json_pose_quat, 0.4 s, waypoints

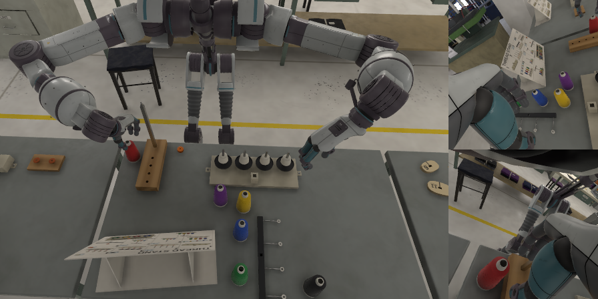R 492 -281 930, -1 1 -100, -98 22 1, 56, tips 21 20 153, 34 96 154, 9 97 155. L 684 396 1129, 0 0 -100, -49 87 0, 46, tips 21 -25 153, 34 -91 155, 9 -92 154. Base. Camera 1183 134 1850, -58 -2 -81, -5 100 0
{"right": {"position": [0.492, -0.281, 0.930], "rotation": [0.000, -0.625, 0.781, 0.007], "gripper": 0.056, "thumb": [0.021, 0.020, 0.153], "index": [0.034, 0.096, 0.154], "middle": [0.009, 0.097, 0.155]}, "left": {"position": [0.684, 0.396, 1.129], "rotation": [0.001, -0.255, 0.967, -0.001], "gripper": 0.046, "thumb": [0.021, -0.025, 0.153], "index": [0.034, -0.091, 0.155], "middle": [0.009, -0.092, 0.154]}, "base": [0.000, 0.000, 0.000]}

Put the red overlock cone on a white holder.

{"right": {"position": [0.474, -0.288, 0.930], "rotation": [-0.006, -0.639, 0.769, 0.005], "gripper": 0.057, "thumb": [0.021, 0.019, 0.153]}, "left": {"position": [0.685, 0.396, 1.128]}}
